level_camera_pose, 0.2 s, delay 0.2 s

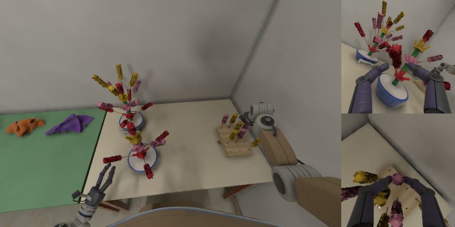R 449 600 454, 32 86 39, 78 0 -63, 22, tips 0 -20 146, 0 19 147. L -274 610 204, 36 -26 90, 67 -60 -44, 41, tips 0 29 146, 0 -28 146. Base. Head -6 49. Camera 764, 0 75 66, 100 0 0
R612650364532586539578500437022t500500500i500500500 L431653301536474590567440456041t500500500i500500500 B500500500 E500500

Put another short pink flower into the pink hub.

R612645364532586539578500437003t500510496i500487495 Lt500501500i500499500
